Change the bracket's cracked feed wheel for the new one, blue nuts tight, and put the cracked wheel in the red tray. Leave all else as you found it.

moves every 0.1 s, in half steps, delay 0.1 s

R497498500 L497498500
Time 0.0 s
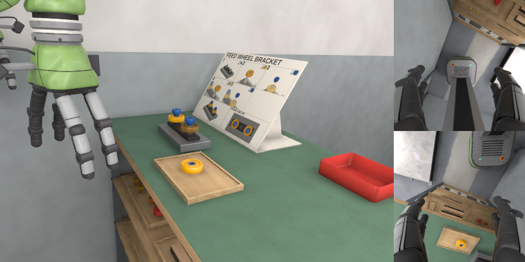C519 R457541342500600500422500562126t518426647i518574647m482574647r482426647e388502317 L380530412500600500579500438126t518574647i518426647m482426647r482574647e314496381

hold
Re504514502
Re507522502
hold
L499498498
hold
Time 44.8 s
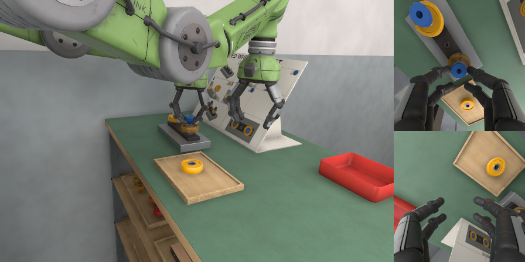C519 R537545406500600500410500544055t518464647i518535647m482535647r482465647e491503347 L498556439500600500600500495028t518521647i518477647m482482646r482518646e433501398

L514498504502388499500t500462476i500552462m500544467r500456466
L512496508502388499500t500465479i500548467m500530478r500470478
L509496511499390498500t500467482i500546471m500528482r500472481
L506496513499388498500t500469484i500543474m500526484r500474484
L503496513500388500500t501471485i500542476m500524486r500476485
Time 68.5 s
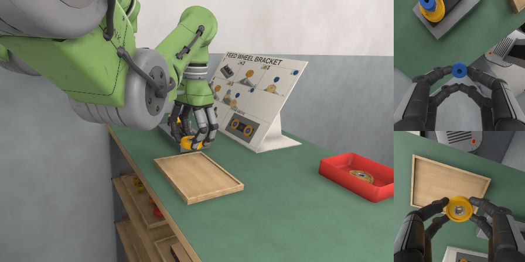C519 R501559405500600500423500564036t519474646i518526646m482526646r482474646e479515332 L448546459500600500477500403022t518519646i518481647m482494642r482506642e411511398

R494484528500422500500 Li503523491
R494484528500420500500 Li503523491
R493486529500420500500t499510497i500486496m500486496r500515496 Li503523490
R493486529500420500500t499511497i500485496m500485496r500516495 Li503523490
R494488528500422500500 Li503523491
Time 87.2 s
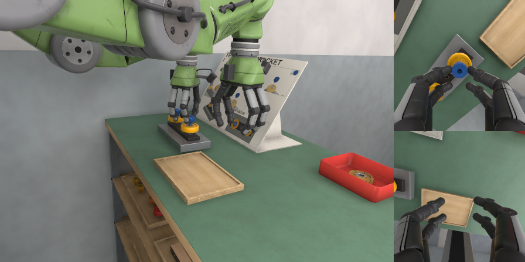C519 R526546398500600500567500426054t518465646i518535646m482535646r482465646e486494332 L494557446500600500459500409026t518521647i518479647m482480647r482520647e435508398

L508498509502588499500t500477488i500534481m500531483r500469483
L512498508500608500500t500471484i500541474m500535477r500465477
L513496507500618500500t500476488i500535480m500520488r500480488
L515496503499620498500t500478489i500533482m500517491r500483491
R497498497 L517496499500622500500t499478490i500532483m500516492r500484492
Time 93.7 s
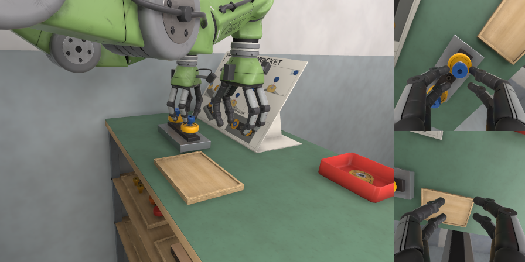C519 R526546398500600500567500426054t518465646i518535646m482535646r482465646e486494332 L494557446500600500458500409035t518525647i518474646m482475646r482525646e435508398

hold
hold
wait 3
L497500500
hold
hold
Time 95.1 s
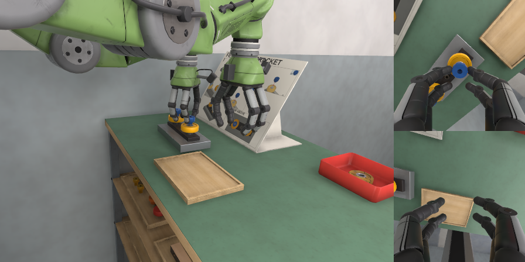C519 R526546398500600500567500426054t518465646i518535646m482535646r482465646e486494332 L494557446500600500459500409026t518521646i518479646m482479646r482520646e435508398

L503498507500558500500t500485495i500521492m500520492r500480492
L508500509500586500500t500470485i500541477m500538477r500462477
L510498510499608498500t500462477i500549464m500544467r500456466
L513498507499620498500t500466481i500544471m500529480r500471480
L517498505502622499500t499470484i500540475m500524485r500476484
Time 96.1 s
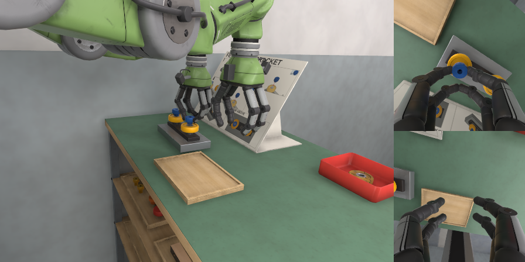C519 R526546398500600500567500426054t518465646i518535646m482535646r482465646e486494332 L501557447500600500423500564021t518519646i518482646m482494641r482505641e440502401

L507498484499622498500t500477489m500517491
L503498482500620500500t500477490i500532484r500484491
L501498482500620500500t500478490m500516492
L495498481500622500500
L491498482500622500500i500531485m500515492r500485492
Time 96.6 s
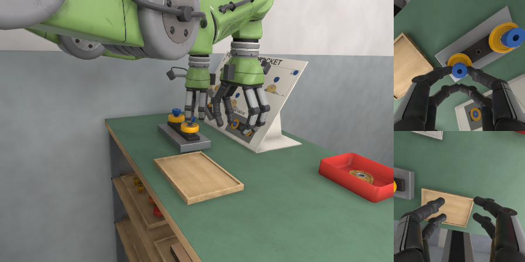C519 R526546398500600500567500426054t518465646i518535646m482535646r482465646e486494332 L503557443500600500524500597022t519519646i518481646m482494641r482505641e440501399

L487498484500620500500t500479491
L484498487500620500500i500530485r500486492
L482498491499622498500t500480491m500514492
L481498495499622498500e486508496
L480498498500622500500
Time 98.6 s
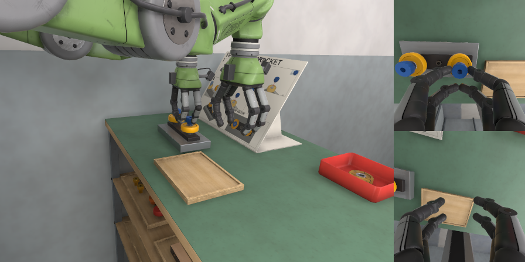C519 R526546398500600500567500426054t518465646i518535646m482535646r482465646e486494332 L495557442500600500553500415026t519521646i518479646m482492642r482507642e433502395

L513500487500382500500t500504500i500496500m500493501r500507501
L514500489500380500500t500505500i500496500m500488503r500513503
L516498495500378500500t500502500m500487504r500514504
L516498497500378500500i500499500m500490503r500511503
L515498503500380500500m500493502r500507502
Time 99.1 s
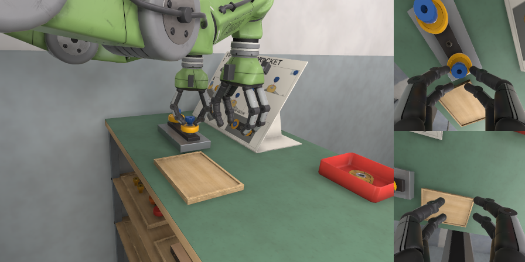C519 R526546398500600500567500426054t518465646i518535646m482535646r482465646e486494332 L499557440500600500600500508036t519526646i518474646m482480645r482520645e436504395

L513498507500380500500
L512498511502378499500
L511498514502378499500
L507498515500380500500
L501498517500380500500
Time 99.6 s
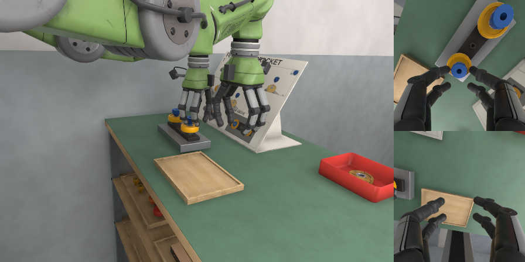C519 R526546398500600500567500426054t518465646i518535646m482535646r482465646e486494332 L503557442500600500536500593035t519525646i518474646m482475646r482525646e440503397

L497498518500378500500
L494498518500378500500
L488498514500380500500
L484498513502380499500
L482498509500380500500
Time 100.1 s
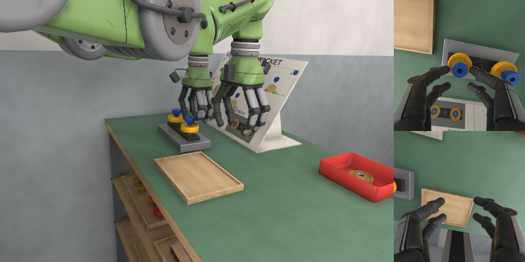C519 R526546398500600500567500426054t518465646i518535646m482535646r482465646e486494332 L502557447500600500432500574035t519525646i518474646m482475646r482525646e441502400

L481498508500378500500
L480498503500378500500
L479500499500380500500
L479498493500380500500
L482498491500388500500
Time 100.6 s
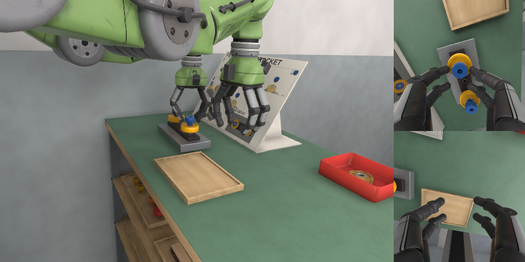C519 R526546398500600500567500426054t518465646i518535646m482535646r482465646e486494332 L497557448500600500404500472035t519525646i518474646m482475646r482525646e438505401

L487498493500428500500
L495498497500474500500
L499498498500496500500
hold
hold
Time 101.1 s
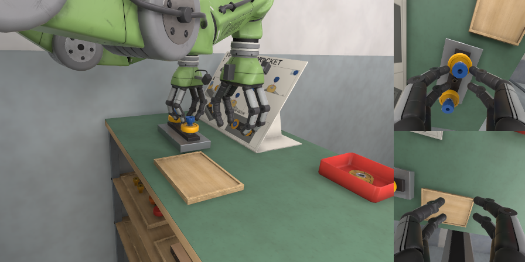C519 R526546398500600500567500426054t518465646i518535646m482535646r482465646e486494332 L496557448500600500425500434035t519525646i518474646m482475646r482525646e436507399

hold
L496498498500502500500t500496500i500505500m500504500r500496500
hold
L499498498500504500500t500496500i500505500m500504500r500496500
L500498500500512500500t500496500i500505500m500504500r500496500
L504498502500534500500t500501500i500499500m500504500r500496500
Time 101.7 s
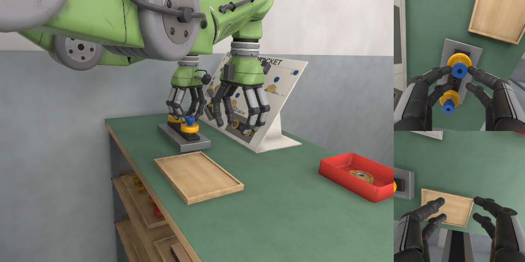C519 R526546398500600500567500426054t518465646i518535646m482535646r482465646e486494332 L496557447500600500423500436027t519522646i518479647m482479646r482521646e436507400

L505498503500558500500t500493498i500511496m500510497r500490497
L511498504500586500500t500477489i500533483m500530484r500469484
L515500503500608500500t500464479i500548467m500544468r500456468
L517498499500618500500t499464479i500548466m500535473r500465473
L516496495500622497500t499466481i500546469m500531479r500469479
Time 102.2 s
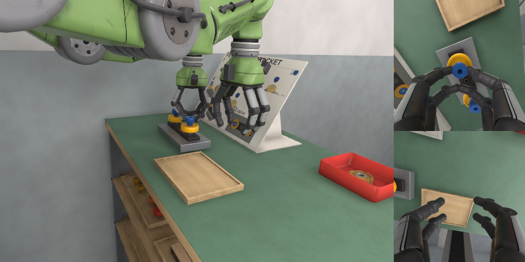C519 R526546398500600500567500426054t518465646i518535646m482535646r482465646e486494332 L499557449499600500400499503021t519519645i518482645m482495639r482505640e438504401

L515496490500622497500t499467482i500544472m500528482r500471481
L513496487500620500500t500469483i500543473m500527483r500473482
L510496484500620500500t500470485i500542475m500526484r500474483
L507496484500620500500t500471486i500540477m500525485r500476485
L503496482500620500500t500472487i500539478m500524486r500477486
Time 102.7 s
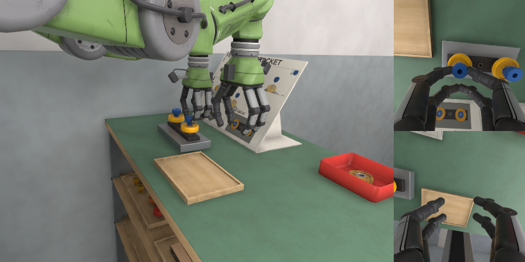C519 R526546398500600500567500426054t518465646i518535646m482535646r482465646e486494332 L503557446500600500459500591021t518519645i518482645m482495641r482505641e441502400

L499498480500622500500t500473487i500538479m500523486r500478486
L495498481500622500500t500475488i500537480m500521487r500479487
L491498482500620500500t500477489i500535482m500519489r500481489
L487498484499620498500t500478490i500533483m500517490r500483490
L484498487499622498500t500479491i500532484m500516491r500484491
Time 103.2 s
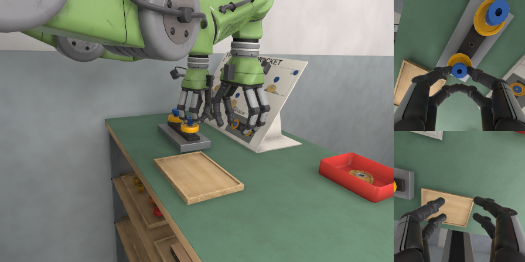C519 R526546398500600500567500426054t518465646i518535646m482535646r482465646e486494332 L502557441500600500564500577021t519518645i518481646m482495641r482505641e439502397

L481498489500622500500i500532485m500516492
L479498493500622500500i500531485m500515492r500484492
L480498498500622500500t500480491r500485492
L481498502500622500500t500480492i500530486m500514492e488500497
L482498507500620500500t500481492i500529487m500513493r500486493e491500502
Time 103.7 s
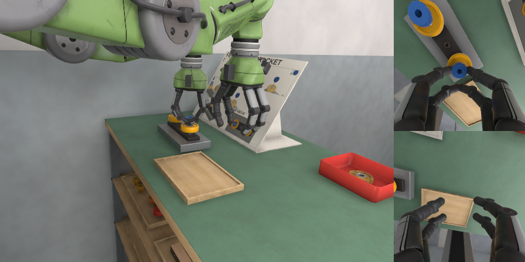C519 R526546398500600500567500426054t518465646i518535646m482535646r482465646e486494332 L497557440500600500597500476021t519519646i518481646m482495641r482505642e435503395

L483498511500620500500
L487498513500622500500i500528487r500487493
L490498513500614500500t499482493i500528488m500512494
L495498509500572500500i500527488m500511494r500488494
hold
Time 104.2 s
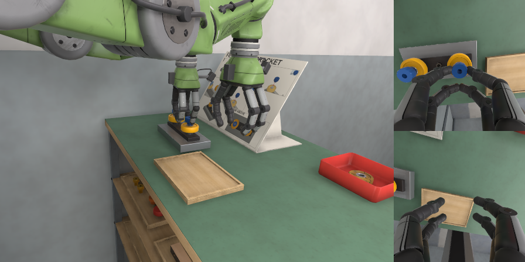C519 R526546398500600500567500426054t518465646i518535646m482535646r482465646e486494332 L494557443500600500527500404022t519519646i518481646m482495641r482506642e433502395

L497498500500504500500t500483493i500526489m500511495r500489494
Lm500510495r500489495
Li500525489r500490495
Lt500487496i500519493m500507497r500492497
L499498498500496500500t500496499i500507498m500503499r500497499
L499498496500490500500t500501500i500499500m500499500r500501500
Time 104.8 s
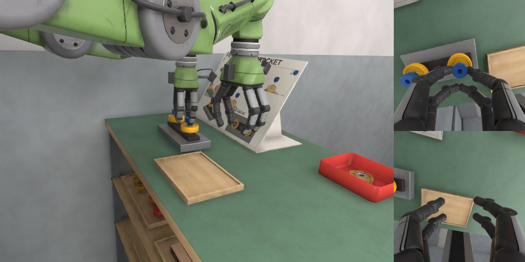C519 R526546398500600500567500426054t518465646i518535646m482535646r482465646e486494332 L494557443500600500523500403022t518519646i518481646m482494642r482506642e433501396

L499500493502468499500i500499500m500499500
L501500489502442499500t500501500i500499500m500498500r500501500
L504498486500414500500t500502500i500498500m500498500r500502500
L510498487500392500500t500505500i500495500m500492501r500508501
L514498489500380500500t500506500i500495500m500487503r500513503
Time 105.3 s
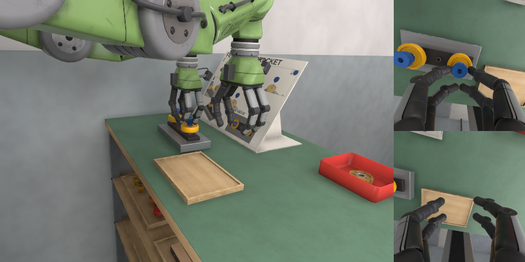C519 R526546398500600500567500426054t518465646i518535646m482535646r482465646e486494332 L495557441500600500568500427029t518523647i518477647m482491642r482508643e433503395

L515500490500378500500t500503500i500497500m500487503r500513503
L516498495500378500500t500499500m500490503r500510503
L516498497500380500500t500498500i500501500m500494502r500506502
L517498502500380500500r500504501
L515498506502380499500m500498500
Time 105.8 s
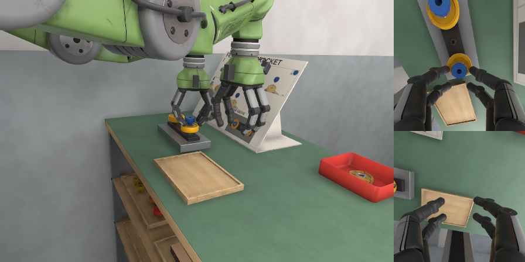C519 R526546398500600500567500426054t518465646i518535646m482535646r482465646e486494332 L500558440500600500596501529035t518525647i518474647m482476646r482524647e437504395

L512498511502380499500
L508498514500378500500m500499500
L505498516500378500500
L503498516500380500500
L498498517502380499500
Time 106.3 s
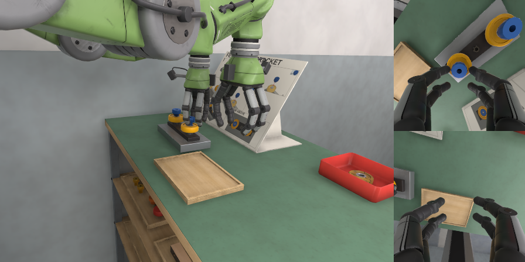C519 R526546398500600500567500426054t518465646i518535646m482535646r482465646e486494332 L503558443499600500516500599035t518525647i518475647m482475646r482525647e440502398

L493498516502380499500
L488498514500378500500
L486496514500378500500
L483498511500380500500
L481498508502380499500
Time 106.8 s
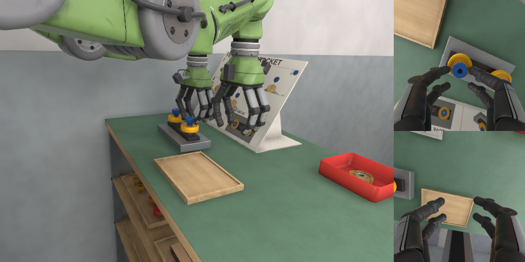C519 R526546398500600500567500426054t518465646i518535646m482535646r482465646e486494332 L501557448500600500418500557035t518525647i518475647m482475647r482525647e440502401

L478500502500380500500
L479498499500378500500
L479498496500378500500
L480498491500380500500
L483500485500380500500
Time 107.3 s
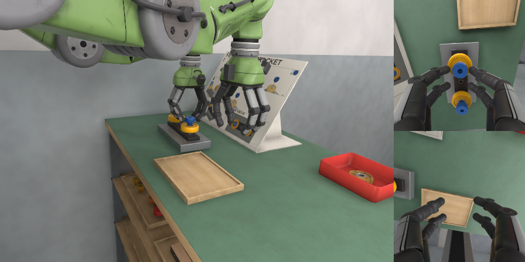C519 R526546398500600500567500426054t518465646i518535646m482535646r482465646e486494332 L496557448500600500413500451035t518525647i518475647m482475647r482525647e437506400

L487500484500388500500
L492498491500430500500
L496498495500474500500
hold
hold
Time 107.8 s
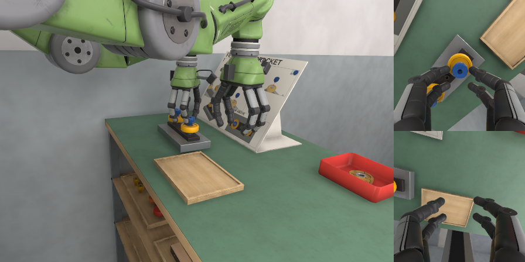C519 R526546398500600500567500426054t518465646i518535646m482535646r482465646e486494332 L494557446500600500460500408035t518525647i518475647m482475647r482525647e435509398

hold
Lt500495500i500505500m500505500r500495500
L496498498500502500500
L497498500500506500500t500495500i500505500m500505500r500495500
L498498501500512500500t500495500i500505500m500505500r500495500
L501498504500532500500t500492497i500512496m500511496r500488496
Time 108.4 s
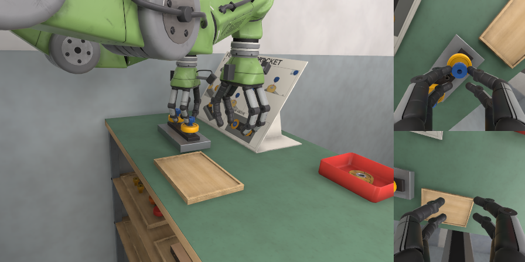C519 R526546398500600500567500426054t518465646i518535646m482535646r482465646e486494332 L494557446500600500457500410026t518521647i518479647m482480647r482520647e435509398

L503498507500558500500t500477489i500532484m500531485r500469484
L508498509500586500500t500466480i500545470m500541472r500458471
L510498510502608499500t500471485i500540476m500526483r500474483
L515496509502618499500t500475488i500535481m500519489r500481489
L517496505500622500500t500478490i500532484m500516492r500484492
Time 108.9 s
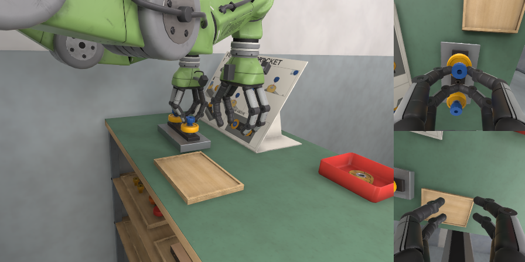C519 R526546398500600500567500426054t518465646i518535646m482535646r482465646e486494332 L497558448500600500408500460021t518518646i518481646m482495640r482505640e436506400

L517496499500622500500t500479490i500530485m500514493r500486493
L517496496499622498500t500480491i500529486m500513493r500487493
L517496492499620498500t500481492i500527488m500512494r500488494
L513496487500620500500r500489494
L510496484502622499500t499482492i500526488m500511494
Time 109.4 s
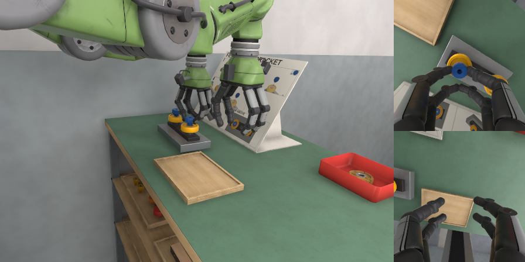C519 R526546398500600500567500426054t518465646i518535646m482535646r482465646e486494332 L501558447500600500424500565022t519519646i518481646m482494641r482505641e440502401

L508498481500620500500m500511495r500489495
L504498479500620500500i500526488m500510495r500490495
L499496480500622500500i500525489
L495496481500622500500t500483493
L492498481500620500500
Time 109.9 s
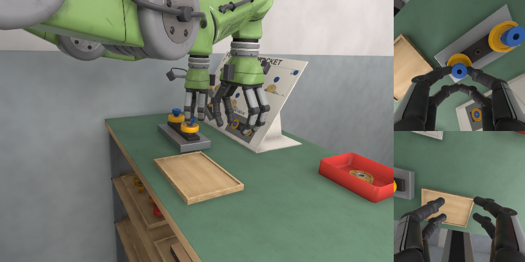C519 R526546398500600500567500426054t518465646i518535646m482535646r482465646e486494332 L503558443500600500526500597022t518519646i518481646m482494641r482505641e440502398

L488498482500620500500
L484498487500620500500
L481498489500622500500e488508494
L479498493500622500500e490510498
Re503502503 L480498498500622500500e489502499
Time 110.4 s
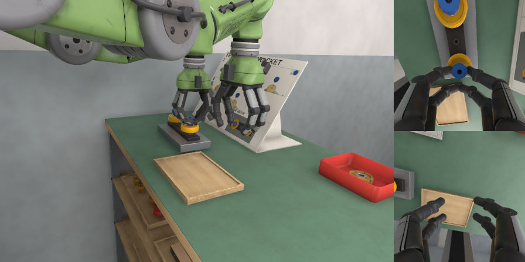C519 R526546398500600500567500426054t518465646i518535646m482535646r482465646e486494332 L499558440500600500598500519022t518519646i518481646m482494641r482505641e437504395

L480498501500622500500
L481498505500622500500
L482498509500620500500
L486498514500620500500
L488498514500614500500
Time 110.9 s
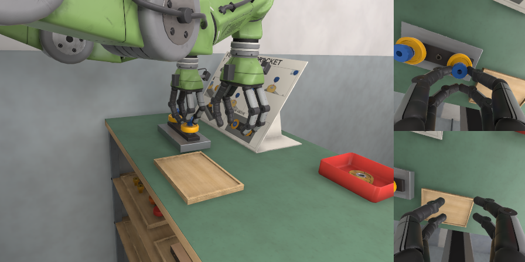C519 R526546398500600500567500426054t518465646i518535646m482535646r482465646e486494332 L495558441500600500561500421022t518519646i518481646m482494641r482505641e433503395

L493496508500572500500
L497498503500526500500
L497498500
hold
Lt500487495i500519493m500507497r500493497
L497498497500498500500t500496499i500507498m500502499r500498499
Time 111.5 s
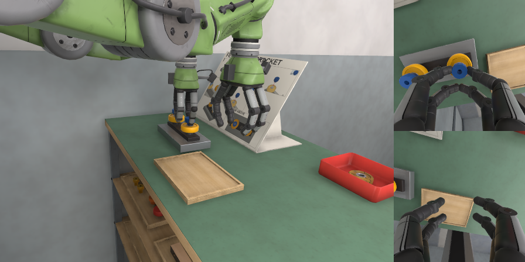C519 R526546398500600500567500426054t518465646i518535646m482535646r482465646e486494332 L494558443500600500522500402022t518519646i518481646m482494641r482505641e433502396

L497498497500490500500t500501500i500499500m500499500r500501500
L499498493500468500500t500501500i500499500m500499500r500501500
L501498489500442500500t500502500i500499500m500499500r500502500
L506498488500416500500t500502500i500498500m500498500r500502500
L507498487500398500500t500505499i500495499m500492501r500508501
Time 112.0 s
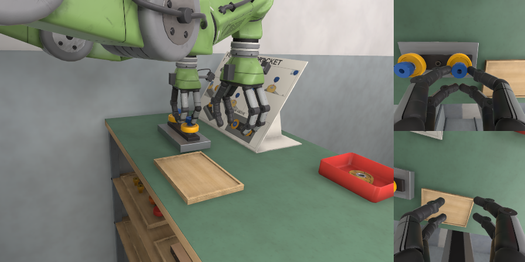C519 R526546398500600500567500426054t518465646i518535646m482535646r482465646e486494332 L495558442500600500551500414028t518522647i518478647m482492642r482508642e433502395

L511498488500390500500t500506500i500494500m500487503r500513503
L514498489500388500500t500504500i500496500m500486504r500514504
L515498493500388500500t500501500i500499500m500489503r500511503
L516498497500388500500t500499500r500507502
L516498500500388500500m500496501
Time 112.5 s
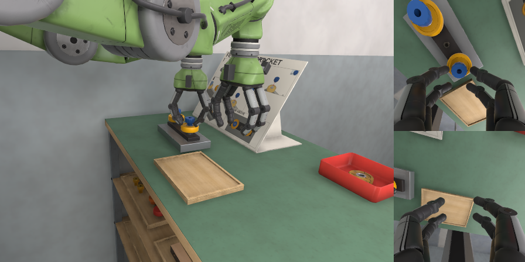C519 R526546398500600500567500426054t518465646i518535646m482535646r482465646e486494332 L498558439500600500600500498038t518527646i518473646m482477646r482523646e435504395

L514498504501388502500
L512498508501388502500
L512498511502388499500r500501500
L507498512502388499500
L504498515502388499500
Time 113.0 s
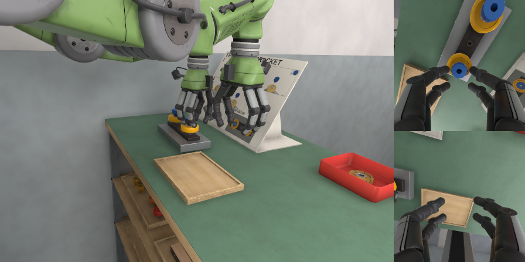C519 R526546398500600500567500426054t518465646i518535646m482535646r482465646e486494332 L503558442500600500553500585037t518526646i518473646m482474647r482526646e439503397

L500498516500388500500
L497498515500388500500
L494498515500388500500
L491498515502388499500
L487498513502388499500
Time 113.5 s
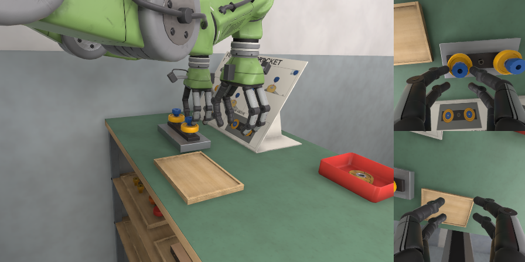C519 R526546398500600500567500426054t518465646i518535646m482535646r482465646e486494332 L503558446500600500454500589037t518526646i518473646m482474647r482526646e441501400

L484498513500388500500
L482498509500388500500
L481498505500390500500
L480500501500388500500
L482498497500396500500
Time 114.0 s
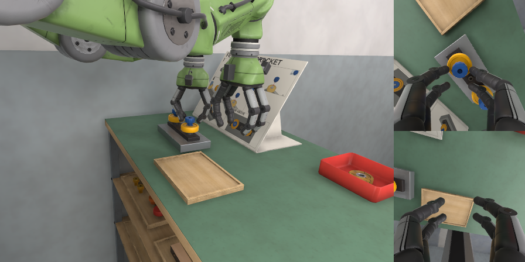C519 R526546398500600500567500426054t518465646i518535646m482535646r482465646e486494332 L499558449500600500400500506037t518526646i518473646m482474647r482526646e439503401

L486498496500434500500
hold
hold
hold
L496498498500488500500t500495500i500505500m500505500r500495500
